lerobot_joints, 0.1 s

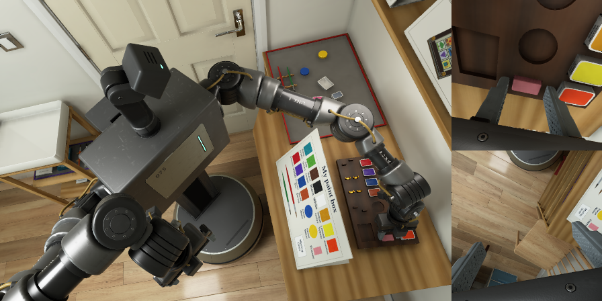R joints 143 26 -91 120 -84 53 -173, 354 -154 490, 0 0 -100, 0 100 0, 110. L joints 81 26 -103 45 -56 12 71, 706 308 48, 21 -20 -96, 69 72 0, 45. Torso joints 788. Base. Camera 533 -77 1178, -39 21 -90, 73 67 -16
{"right_j1.pos": 143.2, "right_j2.pos": 25.7, "right_j3.pos": -90.5, "right_j4.pos": 120.0, "right_j5.pos": -83.6, "right_j6.pos": 52.6, "right_j7.pos": -172.7, "right_grip.pos": 100, "left_j1.pos": 80.9, "left_j2.pos": 25.7, "left_j3.pos": -103.3, "left_j4.pos": 45.3, "left_j5.pos": -55.6, "left_j6.pos": 12.2, "left_j7.pos": 70.6, "left_grip.pos": 41, "t1.pos": 787.5, "forward.pos": 0.0, "left.pos": 0.0, "turn_left.pos": 0.0}

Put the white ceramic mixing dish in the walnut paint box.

{"right_j1.pos": 142.9, "right_j2.pos": 25.6, "right_j3.pos": -90.3, "right_j4.pos": 120.4, "right_j5.pos": -83.3, "right_j6.pos": 52.4, "right_j7.pos": -172.0, "right_grip.pos": 100, "left_j1.pos": 83.7, "left_j2.pos": 32.0, "left_j3.pos": -103.7, "left_j4.pos": 56.1, "left_j5.pos": -56.4, "left_j6.pos": 9.8, "left_j7.pos": 75.2, "left_grip.pos": 52, "t1.pos": 789.8, "forward.pos": 0.2, "left.pos": 0.0, "turn_left.pos": 0.0}
